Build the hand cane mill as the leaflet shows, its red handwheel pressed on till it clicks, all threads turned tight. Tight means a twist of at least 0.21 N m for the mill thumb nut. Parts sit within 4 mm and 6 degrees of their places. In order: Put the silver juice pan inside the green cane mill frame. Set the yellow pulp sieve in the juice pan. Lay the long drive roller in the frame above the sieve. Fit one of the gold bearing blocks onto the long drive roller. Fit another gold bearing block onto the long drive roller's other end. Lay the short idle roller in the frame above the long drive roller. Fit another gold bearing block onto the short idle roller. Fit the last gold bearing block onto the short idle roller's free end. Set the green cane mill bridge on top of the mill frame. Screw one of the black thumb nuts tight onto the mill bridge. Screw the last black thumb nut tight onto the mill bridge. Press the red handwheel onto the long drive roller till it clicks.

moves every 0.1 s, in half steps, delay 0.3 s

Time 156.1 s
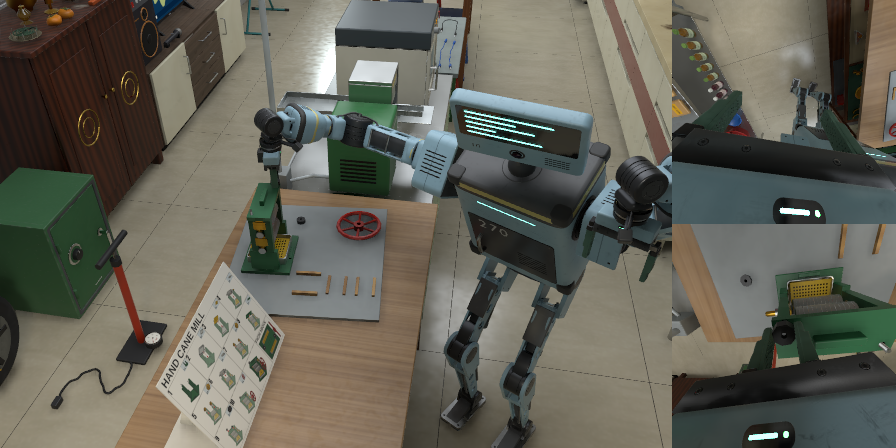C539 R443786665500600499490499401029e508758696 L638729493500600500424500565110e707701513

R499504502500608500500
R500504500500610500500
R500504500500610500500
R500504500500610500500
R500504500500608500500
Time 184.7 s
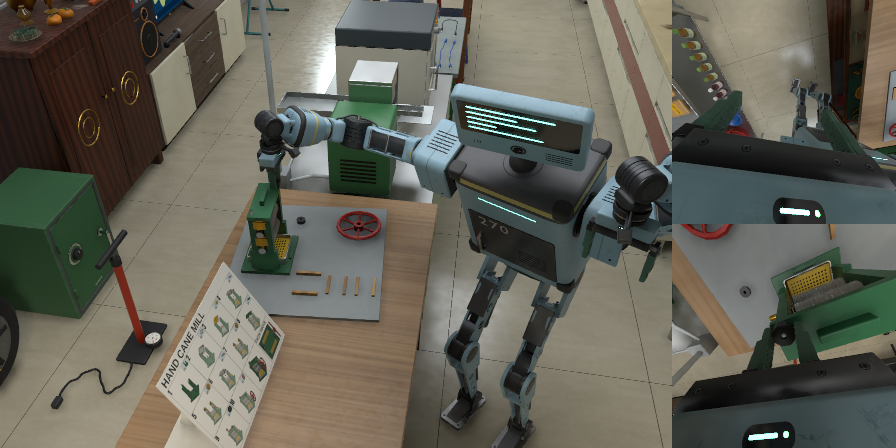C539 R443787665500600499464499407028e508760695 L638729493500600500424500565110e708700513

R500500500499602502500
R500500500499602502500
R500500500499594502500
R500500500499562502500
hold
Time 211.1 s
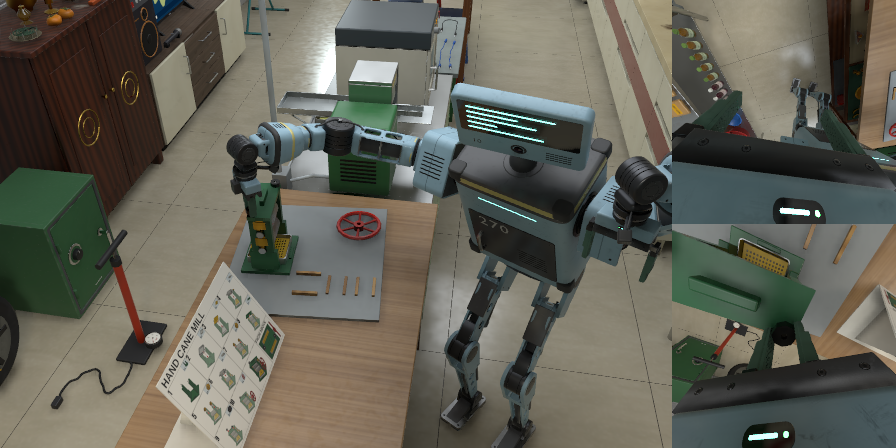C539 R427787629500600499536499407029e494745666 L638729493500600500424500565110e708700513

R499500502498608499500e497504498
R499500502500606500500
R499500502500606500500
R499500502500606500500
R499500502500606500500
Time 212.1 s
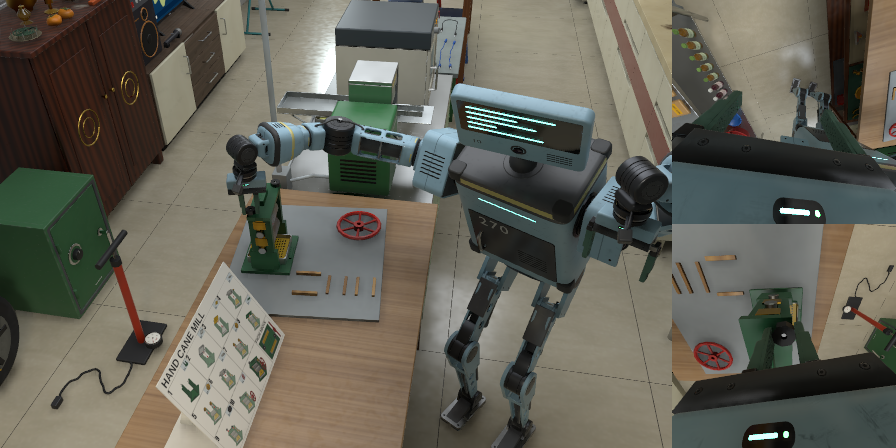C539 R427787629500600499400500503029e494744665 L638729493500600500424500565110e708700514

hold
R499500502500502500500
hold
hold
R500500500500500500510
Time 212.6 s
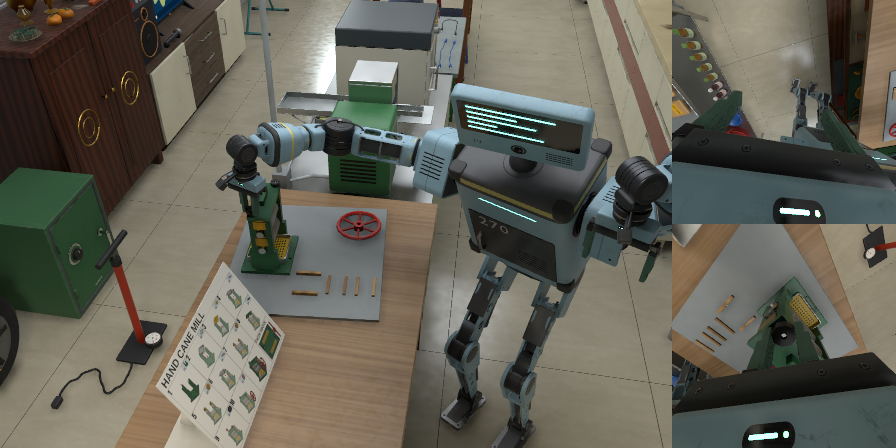C539 R427787629500600499417501556029e494745665 L638729493500600500424500565110e708700513

R500500500500500500509
R500500500
hold
R500500500500476500500
R500500500500434500500
R500500500500404500500
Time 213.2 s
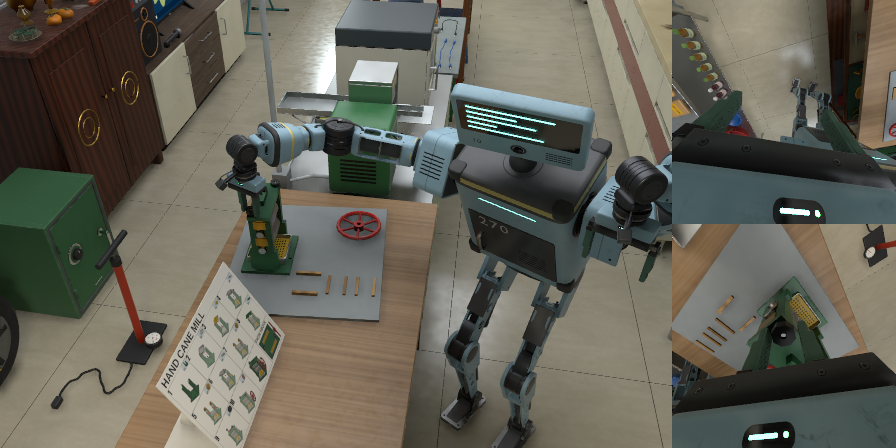C539 R427787629500600499418501557038e494745665 L637729493500600500424500565110e708700513

R500500500500396500500
R500500500500394500500
R500500500500394500500
R500500500500394500500
R500500500500394500500e497508501
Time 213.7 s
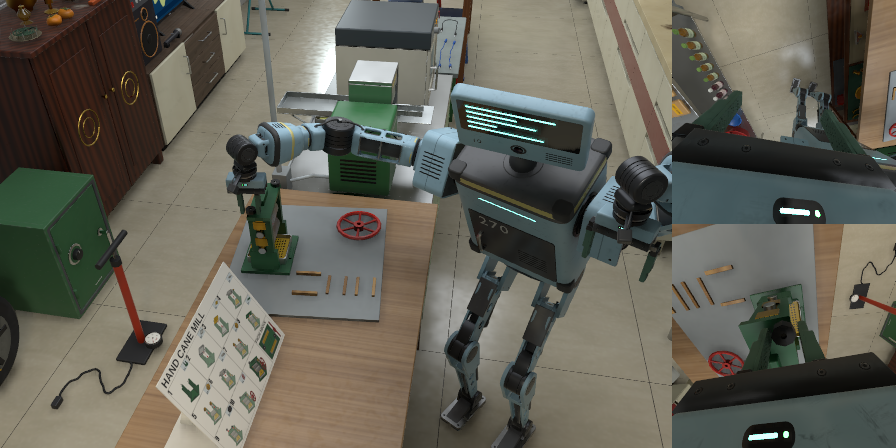C539 R427787629500600499400500500038e494745665 L638729493500600500424500565110e708700513

R500500500500396500500
R500500500500396500500
R500498500500394500500
R500500500500394500500
R500500500500394500500
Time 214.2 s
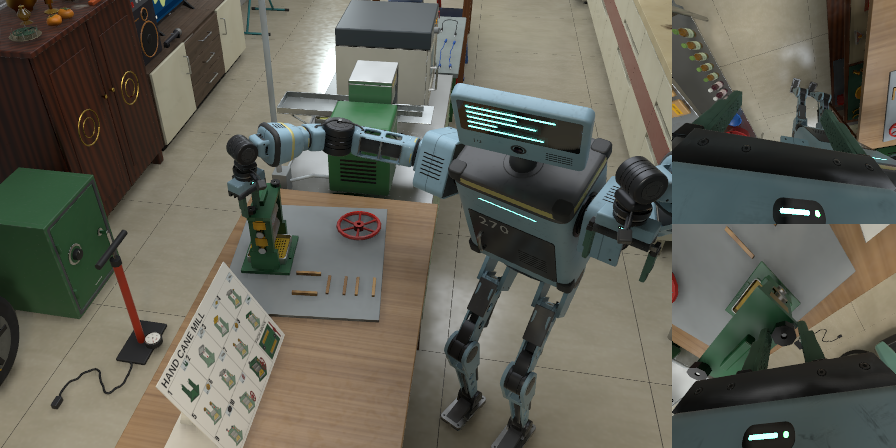C539 R427787629500600499445499417038e494745665 L638729493500600500424500565110e708700513

R500500500500394500500
R500500500500394500500
R500500500500396500500e498504499
R500500500500394500500
R500502500500394500500
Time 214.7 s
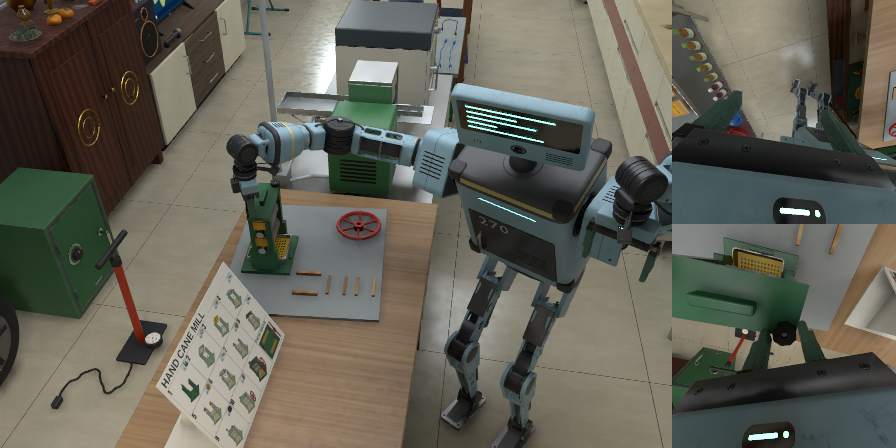C539 R427787629500600498539498408038e494744666 L638729493500600500424500565110e708700513

R500500500500394500500
R500500500500394500500
R500500500500396500500e498504499
R500498500500396500500
R500500500500394500500
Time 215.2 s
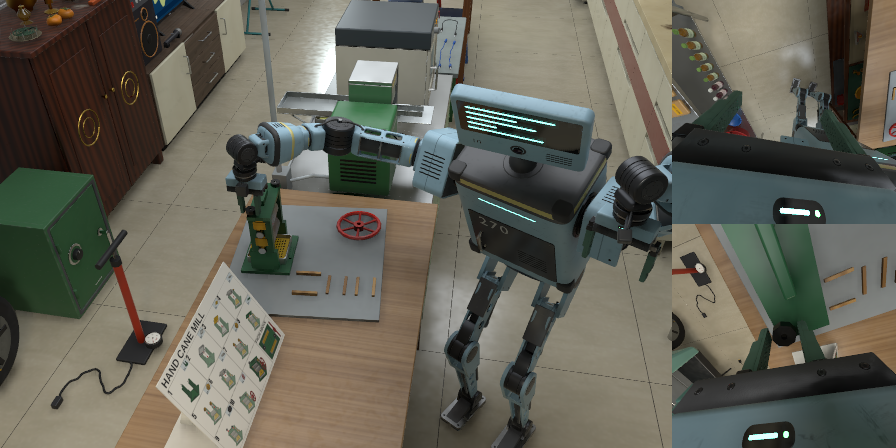C539 R427787629501600498598499482038e494745665 L638729493500600500424500565110e708700513

R500500500499394502500
R500500500499396502500
R500500500500394500500
R500500500500392500500e495506497
R500500500500394500500
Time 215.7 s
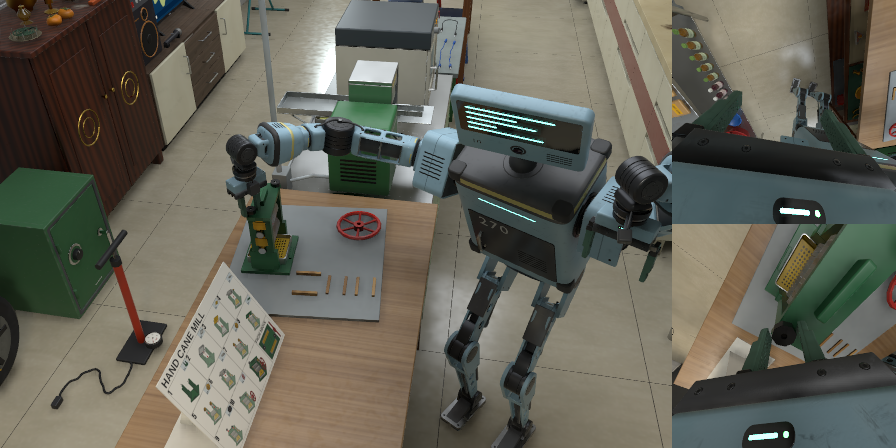C539 R427787629501600498570501571038e494745665 L638729493500600500424500565110e708700513

R499502502500418500500
R500500500500458500500
hold
hold
R500500500500502500485
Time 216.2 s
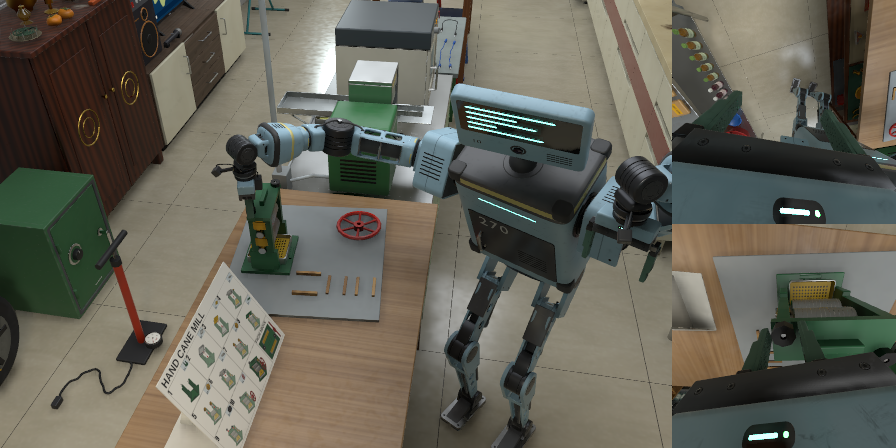C539 R427787629501600498487502599038e494745665 L637729493500600500424500565110e708700513

hold
hold
hold
R500500500500524500493
R500500500500564500504
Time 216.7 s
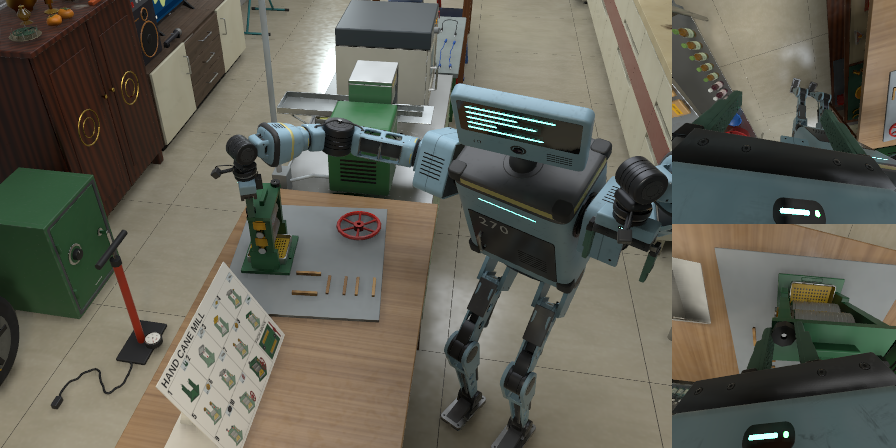C539 R427787629501600498482502598029e494745665 L638729493500600500424500565110e708700513

R500500500500594500500
R500500500500604500500
R499500502500606500500
R499500502500606500500e499504502
R500500500500606500500
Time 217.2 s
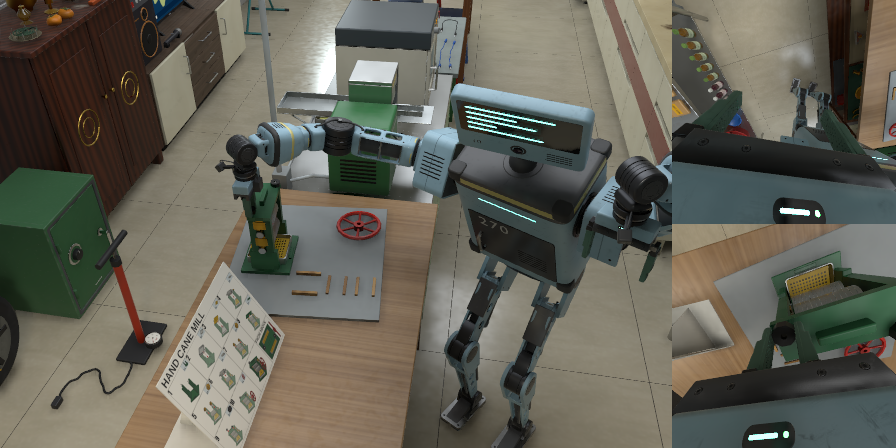C539 R427787629501600498532501595029e494745665 L638729493500600500424500565110e708700513

R500500500500606500500
R500500500500606500500
R499500502501606498500
R499500502501606498500e499504497
R500500500501606498500
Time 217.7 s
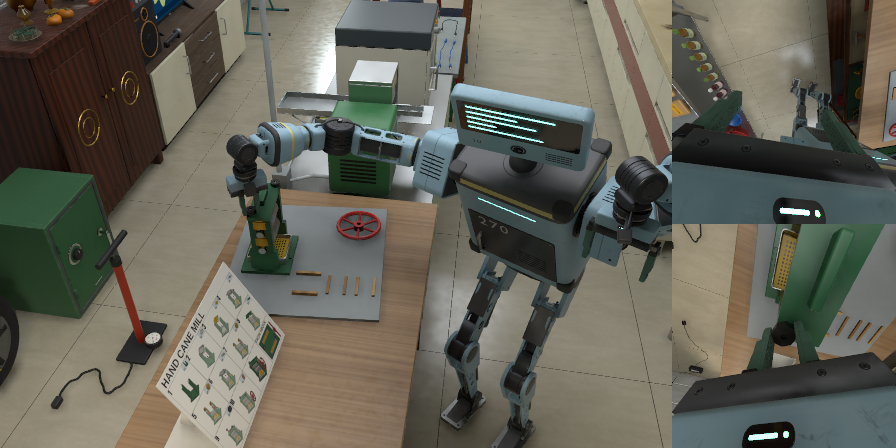C539 R427787629500600498596500526029e494745666 L638729493500600500424500565110e708700513

R500500500501606498500
R500500500500606500500
R500500500500606500500
R500500500499606497500
R500500500498606499500e498502499
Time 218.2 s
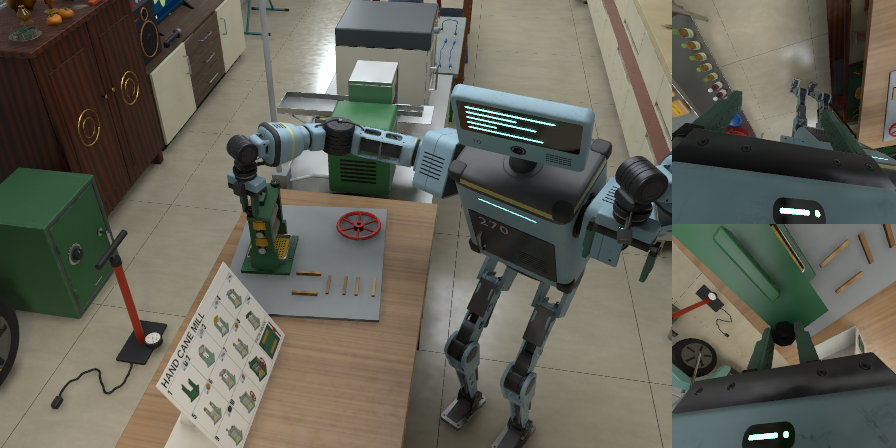C539 R427787629500600498576499435029e494745666 L638729493500600500424500565110e708700513

R500500500498606499500
R500500500498606499500
R500500500498606499500
R500500500498606499500e497506501
R500500500498606499500
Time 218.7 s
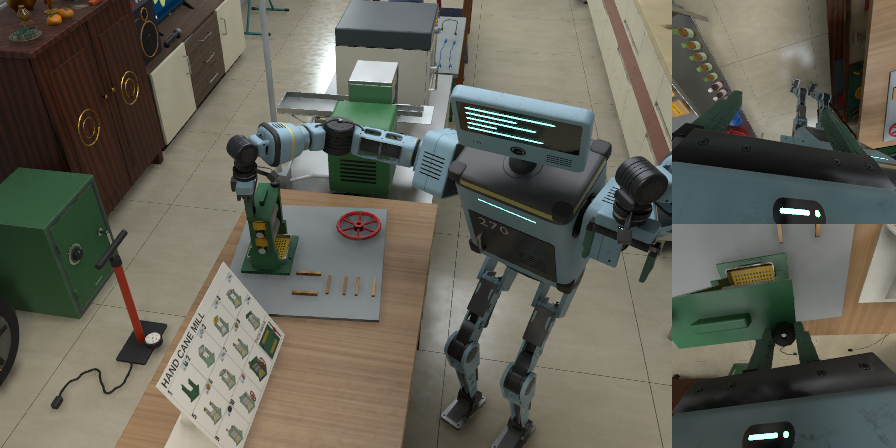C539 R427787629500600499488499401029e494745666 L638729493500600500424500565110e708700513

R500500500500606500500
R500500500500606500500
R500500500500606500500
R500500500500606500500
R500500500500606500500
